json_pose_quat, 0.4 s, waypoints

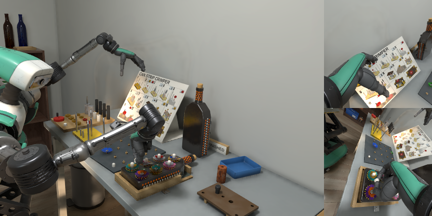R 559 -311 94, 1 1 -100, 0 100 1, 1, tips 18 34 106, 18 56 108, 7 44 69, -10 41 61, -21 40 55. L 665 265 296, 20 -31 -93, -98 -4 -19, 96, tips 15 12 123, 21 -106 124, 4 -106 125, -13 -107 122, -28 -104 102. Base. Camera 354 -1146 555, 31 90 -30, 95 -31 4
{"right": {"position": [0.559, -0.311, 0.094], "rotation": [0.003, 0.000, 1.000, 0.003], "gripper": 0.001, "thumb": [0.018, 0.034, 0.106], "index": [0.018, 0.056, 0.108], "middle": [0.007, 0.044, 0.069], "ring": [-0.010, 0.041, 0.061], "little": [-0.021, 0.040, 0.055]}, "left": {"position": [0.665, 0.265, 0.296], "rotation": [0.041, 0.699, -0.690, 0.183], "gripper": 0.096, "thumb": [0.015, 0.012, 0.123], "index": [0.021, -0.106, 0.124], "middle": [0.004, -0.106, 0.125], "ring": [-0.013, -0.107, 0.122], "little": [-0.028, -0.104, 0.102]}, "base": [0.000, 0.000, 0.000]}

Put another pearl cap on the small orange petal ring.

{"right": {"position": [0.572, -0.339, 0.076], "rotation": [0.003, 0.000, 1.000, -0.002], "gripper": 0.000, "thumb": [0.018, 0.035, 0.106], "index": [0.019, 0.055, 0.107], "middle": [0.007, 0.044, 0.068]}, "left": {"position": [0.666, 0.265, 0.296]}}
